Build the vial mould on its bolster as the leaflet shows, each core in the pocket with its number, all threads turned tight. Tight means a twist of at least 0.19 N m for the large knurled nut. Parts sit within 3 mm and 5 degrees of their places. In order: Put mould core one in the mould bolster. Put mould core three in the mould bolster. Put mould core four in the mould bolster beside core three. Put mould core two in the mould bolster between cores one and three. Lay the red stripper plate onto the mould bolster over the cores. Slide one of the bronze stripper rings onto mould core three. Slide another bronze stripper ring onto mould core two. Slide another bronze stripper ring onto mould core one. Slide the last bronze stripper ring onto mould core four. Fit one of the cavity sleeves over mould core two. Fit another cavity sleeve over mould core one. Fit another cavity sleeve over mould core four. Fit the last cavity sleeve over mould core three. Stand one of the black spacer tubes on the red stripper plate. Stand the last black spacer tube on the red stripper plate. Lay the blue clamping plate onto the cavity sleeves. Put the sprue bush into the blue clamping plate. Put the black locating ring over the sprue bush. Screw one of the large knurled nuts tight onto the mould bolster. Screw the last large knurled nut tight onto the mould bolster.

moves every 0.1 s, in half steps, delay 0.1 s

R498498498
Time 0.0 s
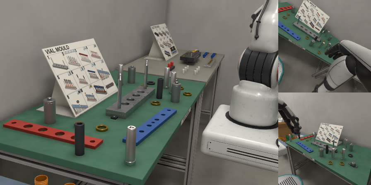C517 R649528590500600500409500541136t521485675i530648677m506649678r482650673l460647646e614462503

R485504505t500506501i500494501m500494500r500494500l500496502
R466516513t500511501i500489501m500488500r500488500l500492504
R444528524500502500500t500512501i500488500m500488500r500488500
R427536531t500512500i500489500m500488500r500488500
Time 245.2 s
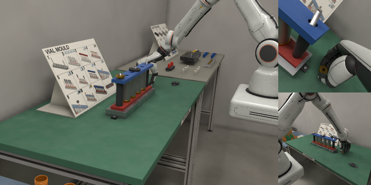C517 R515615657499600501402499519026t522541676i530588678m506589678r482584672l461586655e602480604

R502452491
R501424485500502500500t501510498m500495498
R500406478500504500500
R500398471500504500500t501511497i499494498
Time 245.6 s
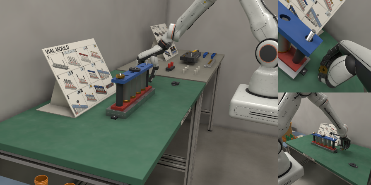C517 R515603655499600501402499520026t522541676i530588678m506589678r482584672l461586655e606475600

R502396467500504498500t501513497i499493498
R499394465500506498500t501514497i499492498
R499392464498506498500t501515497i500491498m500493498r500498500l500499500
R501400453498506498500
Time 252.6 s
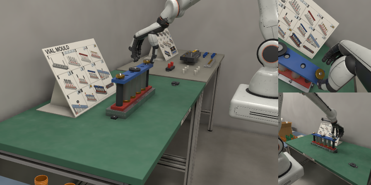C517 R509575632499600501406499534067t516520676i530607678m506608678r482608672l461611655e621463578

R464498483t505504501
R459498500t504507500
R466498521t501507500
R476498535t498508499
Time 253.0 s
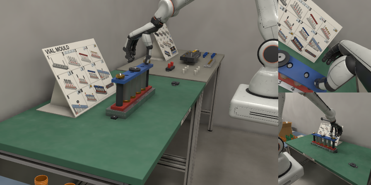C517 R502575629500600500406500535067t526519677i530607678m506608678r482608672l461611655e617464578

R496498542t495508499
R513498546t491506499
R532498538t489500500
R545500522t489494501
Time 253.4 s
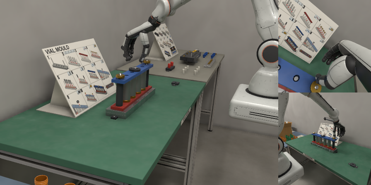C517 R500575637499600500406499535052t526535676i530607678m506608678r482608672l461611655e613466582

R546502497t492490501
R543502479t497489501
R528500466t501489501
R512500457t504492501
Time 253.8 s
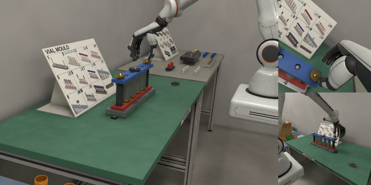C517 R509575636499600501406499534059t514527676i530607678m506608678r482608672l461611655e619464580

R492500459t506496501
R475500466t508500500
R464500483t506503500
R459498500t505507500
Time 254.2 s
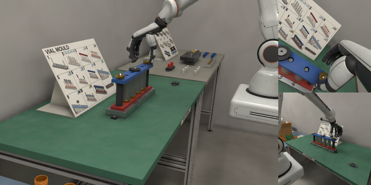C517 R506575628499600501406499534070t520517677i530607678m506608678r482608672l461611655e620463578

R465496519t503510500
R476496533t499511499
R495498544t496510499
R513498546t492506499
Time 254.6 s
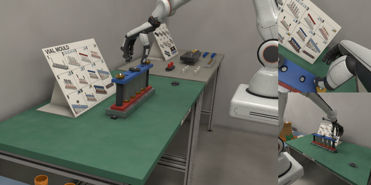C517 R499575632500600500406500535060t530527677i530607678m506608678r482608672l461611655e614465580

R532498536t490501500
R545500520t490495500
R547500499t493491501
R541500482t497489501
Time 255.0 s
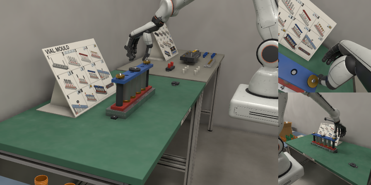C517 R505575639499600500406499535051t518536675i530607678m506608678r482608672l461611655e616465582

R528502466t501489501
R514502458t504491501
R506500470t507494501
R502498487t508499501
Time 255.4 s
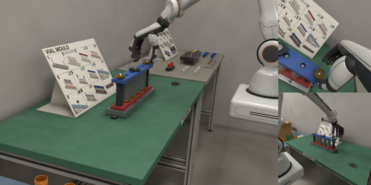C517 R510575632499600501406499534065t516521676i530607678m506608678r482608672l461611655e621463578

Rt505502501
Rt503503500
R500498498t502504500
R489498488
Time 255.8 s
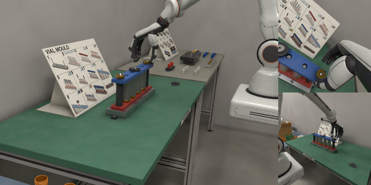C517 R510575631499600501406499534065t522521677i530607678m506608678r482608672l461611655e621463578

R475498478t501505500
R462498485t501506499
R459498500t500508499
R465498519t499509499
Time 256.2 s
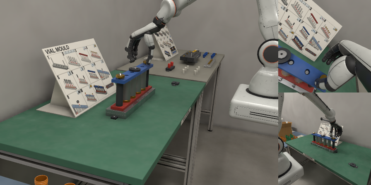C517 R504575628500600500406500534065t525521677i530607678m506608678r482608672l461611655e619463578

R475496536t496509499
R493496544
R513496544t491502500
R531496533t492498500
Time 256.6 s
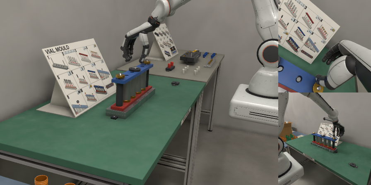C517 R500575635500600500406500535053t525533676i530607678m506608678r482608672l461611655e613466581

R543498520t494494500
R549500502t496491501
R550500484t499490501
R539500462t502490501
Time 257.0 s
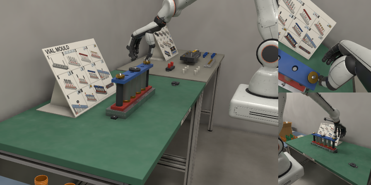C517 R508575638499600500406499535056t517531676i530607678m506608678r482608672l461611655e618464581

R525500450t503495501
R514500467t503499501
R508500488t502502500
hold
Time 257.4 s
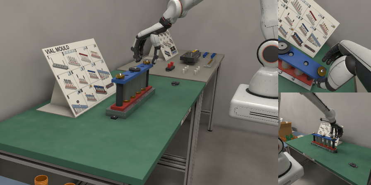C517 R513575631499600501406498535062t520524677i530607678m506608678r482608672l461611655e624462576

hold
R506498499t501503500i500496500m500496500r500497500l500497500
R509498496t501508500i500491500m500491500r500492500l500491500
R509500496t500512500i500487500m500487500r500488500l500488500
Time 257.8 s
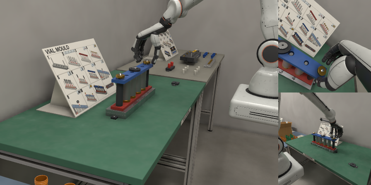C517 R513575630499600501406499534056t521527677i530605678m506605678r482606673l461609655e624462576

R508500498t500511500i500487500m500487500r500488500l500488500
Rt500510500i500487500m500487500r500488500l500488500
Rt500510500i500494500m500494500r500488500l500489500
Rt500497499i500499499m500494499r500495500l500495500
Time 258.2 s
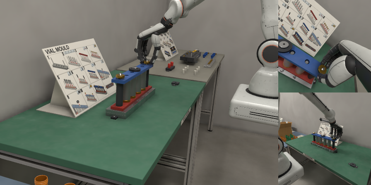C517 R514575630499600501406499534029t521539677i530590679m506588679r482590673l461592655e625462576

Rt501508498i500493498m500497499r500494500l500495500
Rt502523493i499484495m500494497
Rt503537488i499478493m500491496l500497500
Rt504540485i499477492m501490495
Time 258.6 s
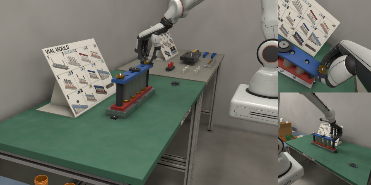C517 R514575630499600500406499534026t521540676i530589678m505587678r482582673l461585655e625462576

R502498500500502500500i499476492m501489496r500499500l500498500
R502498500500512500500
R502498500500522500500t504538486
R502498500500528500500i497475491m500488495
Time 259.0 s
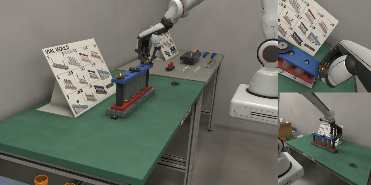C517 R514575630499600500408499540025t521542676i532589679m506588678r482581673l461583655e625462575

R502498500500528500500
R500498500502528498500
R502498500500532498500
R502498500500534500500
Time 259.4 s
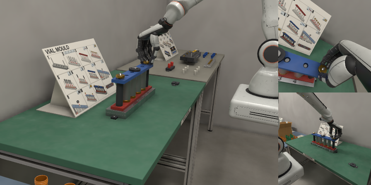C517 R514575630499600500419499559025t520542676i530589679m505587678r482581673l461583655e625461574

R502498502502534500500
R502498502502534498500
R502498502500534498500
R502498502500536500500
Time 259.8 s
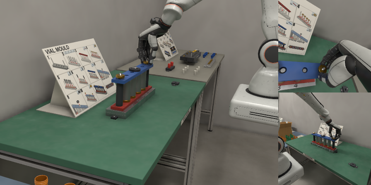C517 R514575630499600500437499578025t520542676i530589679m505587678r482581673l461583655e624461573

R502498502500536500500
R502498502502536500500
R502498502502536498500
R502498502500536498500
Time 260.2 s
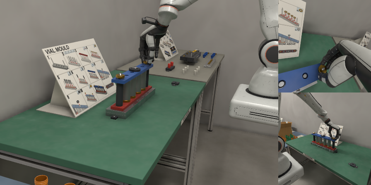C517 R514575630498600501461498592025t520542676i530589679m505587678r482581673l461583655e620462572

R502498502498538498500
R502498502500536500500
R502498502500536500500t506538486
R502498502500536498500
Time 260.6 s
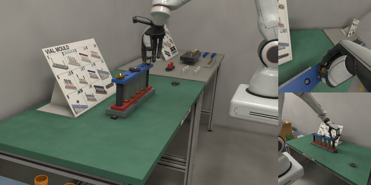C517 R514575630498600501488499599025t520542676i530589679m505587678r482581673l461583655e614464573

R502498502500536498500
R502498502498536498500
R504498501498538498500
R506498501500538498500t508537487i498477492m502488495
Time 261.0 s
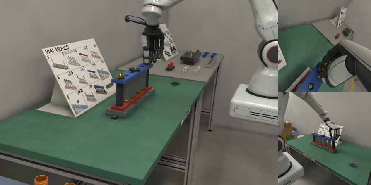C517 R514575630499600501516499599024t519542676i531588678m505587678r482581673l461583655e607467573

R506498501500536500500
R506498501498536500500
R506498501498538498500
R506498499498536498500t510535487i497479492
